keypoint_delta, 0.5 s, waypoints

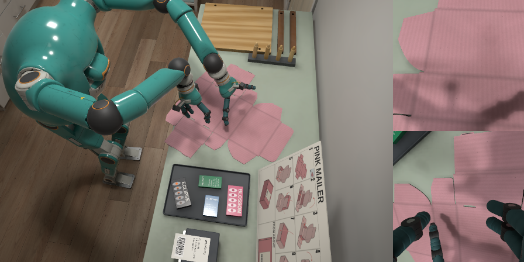R -25 968 638, 23 96 -15, -78 28 56, 69, tips 0 -44 145, 12 42 147, -12 42 147. L 150 1043 729, 49 83 -27, -55 6 -83, 126, tips 0 101 126, 12 -102 129, -12 -102 129. Base. Camera 1095, -3 86 51, 100 3 0

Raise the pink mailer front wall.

R500500500497501502504498497t500500500i500500500m500500500 L499552498498500500498500500t500500500i500500500m500500500 B500500500
